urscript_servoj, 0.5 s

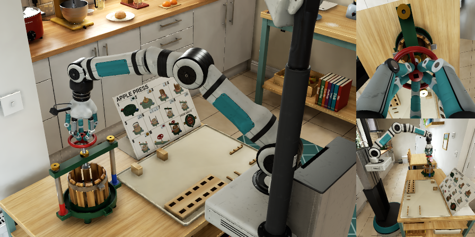R joints -20 45 62 4 68 86, 711 255 338, 6 8 -100, 40 -92 -5, 20, tips 0 -17 146, 18 -6 146, 11 15 146, -11 15 145, -18 -5 146. Torso joints 864. Base. Camera -504 1009 1251, 60 -61 -52, -72 -70 0
servoj([-0.3503, 0.7851, 1.0857, 0.0626, 1.1886, 1.4945])
rq_move(223)
set_thumb([0.000, -0.017, 0.146])
set_index([0.018, -0.006, 0.146])
set_middle([0.011, 0.015, 0.146])
set_ring([-0.011, 0.015, 0.145])
set_little([-0.018, -0.005, 0.146])
set_torso([0.864])
set_base([0.000, 0.000, 0.0000])

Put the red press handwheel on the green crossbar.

servoj([-0.3499, 0.8107, 1.0877, 0.0584, 1.1704, 1.4856])
rq_move(247)
set_thumb([0.000, 0.003, 0.134])
set_index([-0.009, 0.003, 0.127])
set_middle([-0.007, -0.009, 0.126])
set_ring([0.008, -0.005, 0.127])
set_little([0.011, 0.003, 0.126])
set_base([0.000, 0.000, -0.0002])
